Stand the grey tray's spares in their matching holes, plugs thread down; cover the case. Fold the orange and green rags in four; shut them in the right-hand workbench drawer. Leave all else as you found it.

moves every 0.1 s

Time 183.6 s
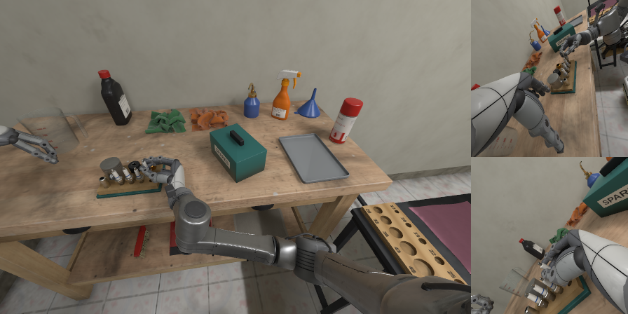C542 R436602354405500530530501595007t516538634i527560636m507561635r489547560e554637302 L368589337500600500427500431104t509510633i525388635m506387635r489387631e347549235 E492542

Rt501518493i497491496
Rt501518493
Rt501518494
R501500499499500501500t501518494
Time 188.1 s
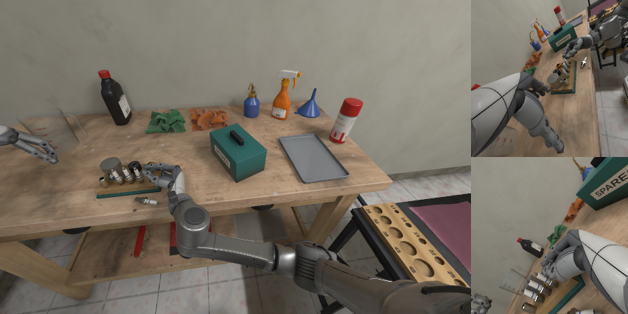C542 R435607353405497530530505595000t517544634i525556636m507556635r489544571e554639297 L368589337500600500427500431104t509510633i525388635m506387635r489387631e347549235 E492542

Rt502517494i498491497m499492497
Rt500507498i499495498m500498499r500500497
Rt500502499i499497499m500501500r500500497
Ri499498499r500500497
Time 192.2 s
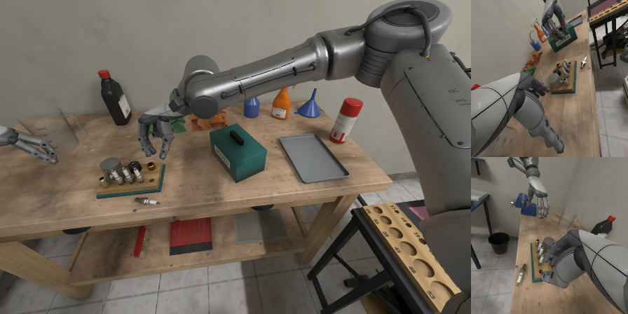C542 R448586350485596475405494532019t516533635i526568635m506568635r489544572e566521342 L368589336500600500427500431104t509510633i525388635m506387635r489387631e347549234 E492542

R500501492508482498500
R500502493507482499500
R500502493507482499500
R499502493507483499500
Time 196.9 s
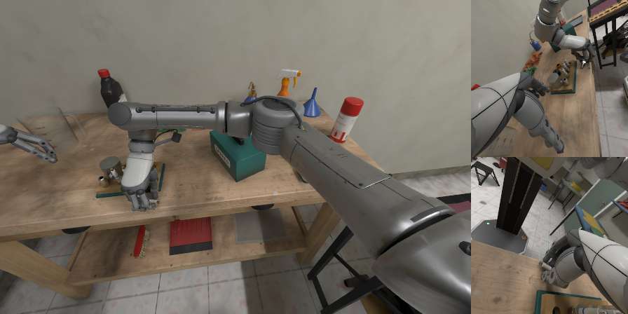C542 R440620336500600500484500401019t516533635i526568635m506568635r489544572e524558340 L368588336500600500427500431104t509510633i525388635m506387635r489387631e347548234 E492542

Rt501507500i500495500m500495500
Rt501507500m500495500
Rt501507500i499495500m500495500
Rt500502500i499494500
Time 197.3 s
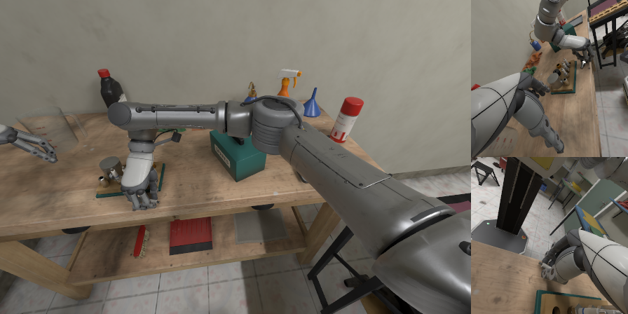C542 R440620336500600500484500401009t516538635i526563636m507564636r489544572e524558340 L368588336500600500427500431104t509510633i525388635m506387635r489387631e347548234 E492542

Rt501505498i499498499m500498499
Rt501512496i499496498m500495497r500500498
Rt502519493i499494497m500493496r500500497
Rt502519493i499492497m500492496r500500497
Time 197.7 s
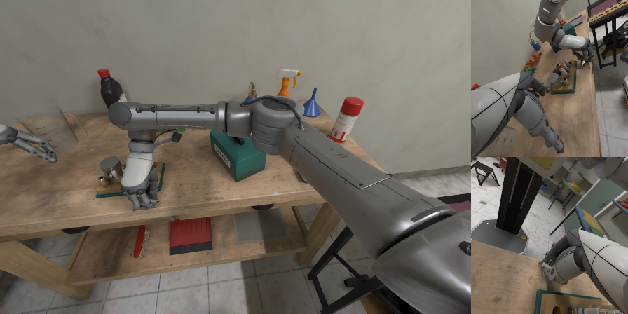C542 R440620336500600500484500401007t517540634i526563635m507563635r489544569e524558340 L368588336500600500427500431104t509510633i525388635m506387635r489387631e347548234 E492542

Rt502518493r500500497
Rt501517494i498491497r500500497
Rt501517494r500500497
Rt501517494r500500497
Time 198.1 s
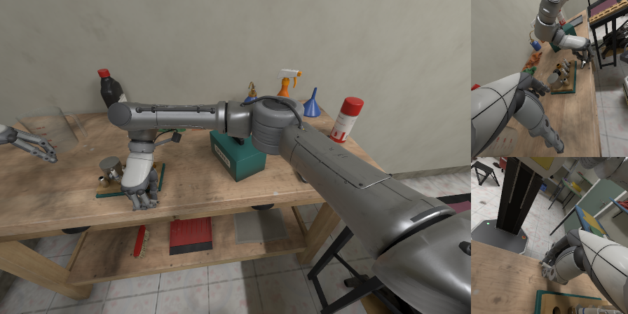C542 R440620336500600500484500401007t517540634i526563635m507563635r489544566e524558340 L368588336500600500427500431104t509510633i525388635m506387635r489387631e347548234 E492542

Rt501517494r500501497
R501497499t501517494r500501497
R501496499t501517494r500501497
R501494500t501517494
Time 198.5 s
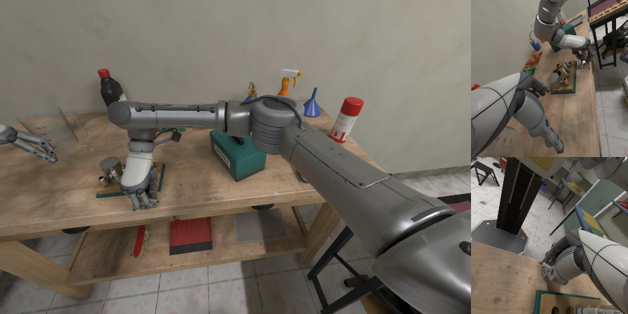C542 R440619336500600500484500401007t517540634i526563635m507563635r489545562e524558340 L368588336500600500427500431104t509510633i525388635m506387635r489387631e347548234 E492542

R501493500t501517494r500501498
R501492501t501517494
R501491502t501517494r500501499
R501491503t501517494
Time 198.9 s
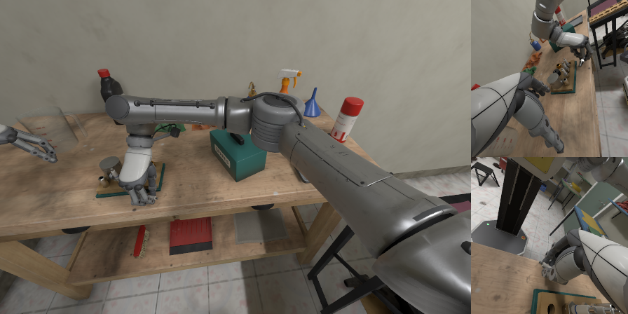C542 R440616337500600500484500401007t517540634i526563635m507563635r489546561e524556340 L368588336500600500427500431104t509510633i525388635m506387635r489387631e347548234 E492542

R501492503t501517494
R501495502t501517494
Rt501517494
Rt501517494i499492497
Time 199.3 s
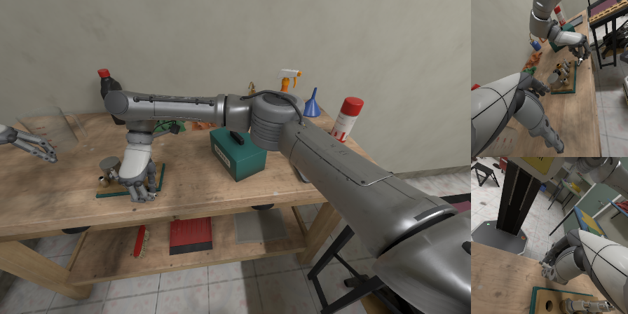C542 R440615338500600500484500401007t517540634i526563635m507563635r489546560e523555340 L368588336500600500427500431104t509510633i525388635m506387635r489387631e347548234 E492542

Rt501517494
Rt501517494
Rt501517494
Rt501517494
R501499498t501517494
Rt501517494
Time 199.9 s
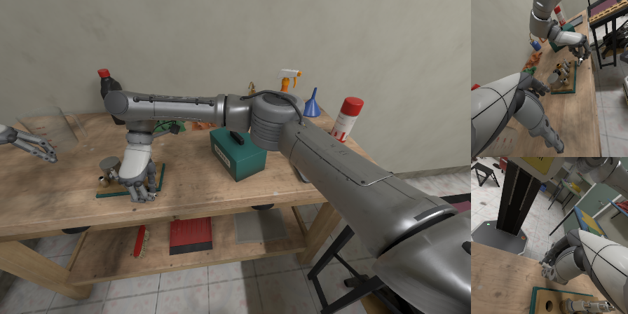C542 R440615338500600500484500401007t517540634i526562635m507563635r489546560e523555340 L368588336500600500427500431104t509510633i525388635m506387635r489387631e347548234 E492542

Rt501517494
R502499499t501517494
Rt501517494
R502494500t501517494
R504485501t501517494
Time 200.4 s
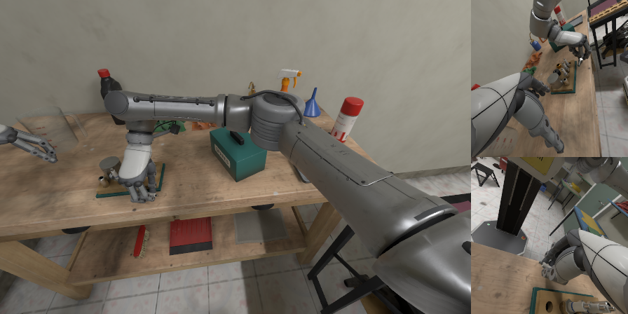C542 R440614338500600500484500401007t517540634i526562635m507563635r489546560e523555340 L368588336500600500427500431104t509510633i525388635m506387635r489387631e347548234 E492542

R507475503500503500500t501517494
R510467506500507500500t501517494e513480505
R512468508500512500500t501517494e519479506 Le500501503
R513475509500516500500t501517494m499491496e523483506
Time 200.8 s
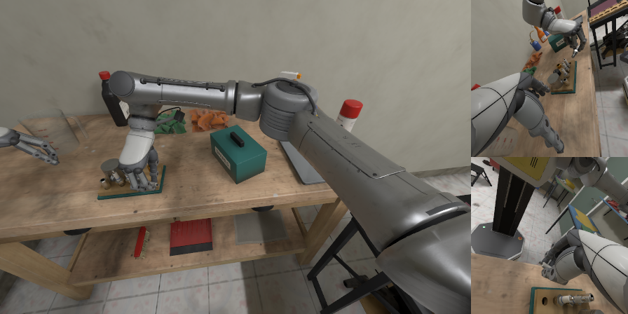C542 R444604341500600500474500403007t517540634i526562635m507563635r489546560e530549343 L368590336500600500427500431104t509510633i525388635m506387635r489387631e347549234 E492542

R513483509500519500500t501517494
R511485509500519500500t501517494
R511488508500519500500t501517494
R510489508499519500500t501517494
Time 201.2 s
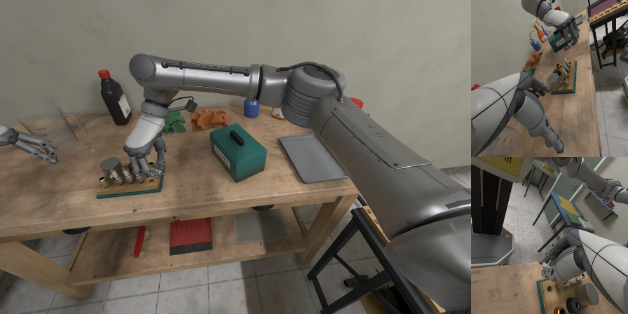C542 R448597345501600500448501415007t517540634i526562635m507563635r489546560e542543345 L368589336500600500427501431104t509510633i525388635m506387635r489387631e347549234 E492542

R509490507499519500500t501517494
R508491507498519500500t501517494
R506492507498518500500t501517494e517491500
R505492507498518500500t501517494e514491500
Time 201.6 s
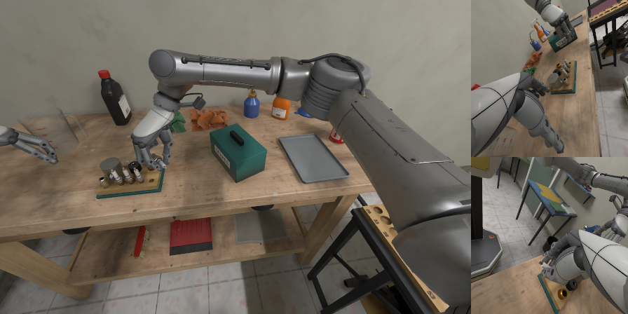C542 R451593348501600497426499433007t517540634i526562635m507563635r489546560e551540346 L368589336500600500427500431104t509510633i525388635m506387635r489387631e347548234 E492542

R504492506497518500500t501517494e515491499
R504493506497519500500t501517494e514491499
R504494505497519500500t501517494e512491499
R504494505497518500500t501517494e512490498
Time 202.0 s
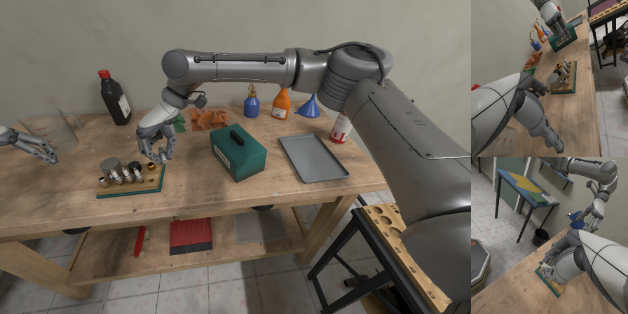C542 R452590351500600492410497457007t517540634i526562635m507563635r489546560e558535346 L368589336500600500427500431104t509510633i525388635m506387635r489387631e347548234 E492542

R503494506496518500500t501517494e509489498
R502494505496518500500t501517494
R503495505496518500500t501517494
R502496505496518500500t501517494
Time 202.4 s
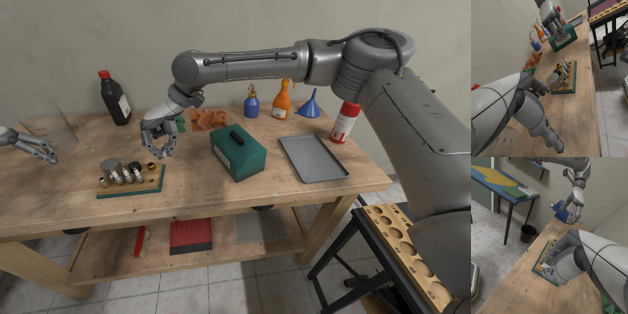C542 R452589354498599486402496483007t517540634i526562635m507563635r489546560e562530344 L368589336500600500427500431104t509510633i525388635m506387635r489387631e347549234 E492542

R502495505496519500500t501517494
R502496504496519500500t501517494
R502495504495518501500t501517494e504484495
R502496503495517502500t501517494e503483494
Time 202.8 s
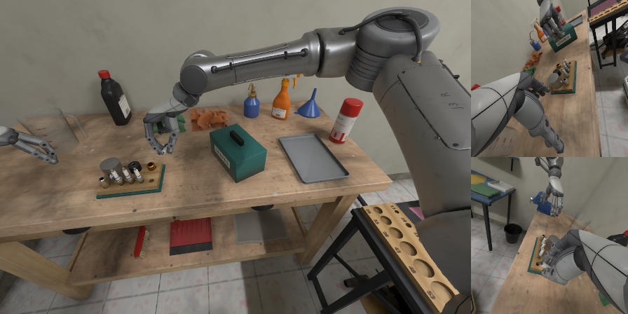C542 R453587356494598481400496508007t517540634i526562635m507563635r489546560e565523342 L368589336500600500427500431104t509510633i525388635m506387635r489387631e347549234 E492542

R503496504495518503500t501517494e503483494
R502496503494518503500t501517494e503484494
R502497502494517504500t501517494e500482493
R502498502494517504500t501517494
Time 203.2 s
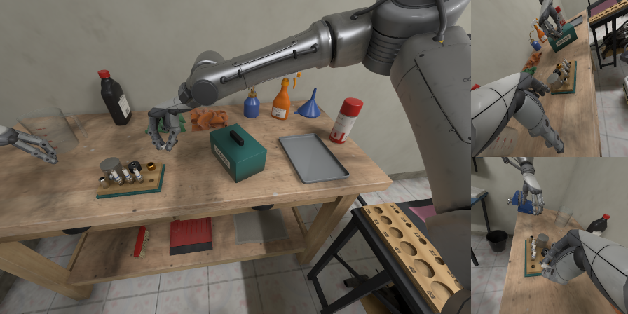C542 R452586357483595475408494538007t517540634i526562635m507563635r489546560e567514339 L368589336500600500427500431104t509510633i525388635m506387635r489387631e347549234 E492542

R502498502493517505500t501517494
R502498501493517506500t501517494e502491496
R502498499493517506500t501517494e514514505
R501500498493516507500t501517494
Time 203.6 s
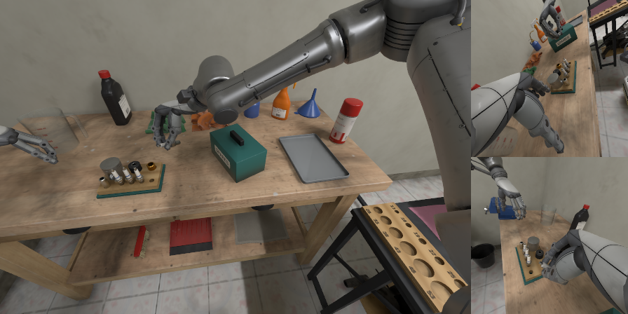C542 R452585358471591471419492558007t517540634i526562635m507563635r489546560e570511338 L368589336500600500427501431104t509510633i525388635m506387635r489387631e347549234 E492542

R501500500493516509500t501517494
R501500500492516510500t500517494
R501500499492515510500t500517494
R500500497493515510500t500517494
